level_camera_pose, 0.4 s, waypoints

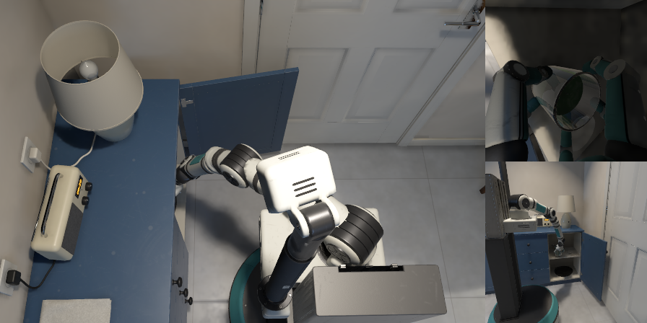R -292 1742 630, -60 79 -10, -40 -19 90, 78, tips 0 -46 146, 50 -17 146, 30 42 146, -26 36 146, -51 -17 146. Camera 2237, 2 91 40, 100 -3 0
R427936407440579490460481590078t500500500i500500500m500500500r500500500l500500500

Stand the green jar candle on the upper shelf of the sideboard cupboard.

R427936407440579490461481590063t500512497i480513495m492478495r511488496l519506496
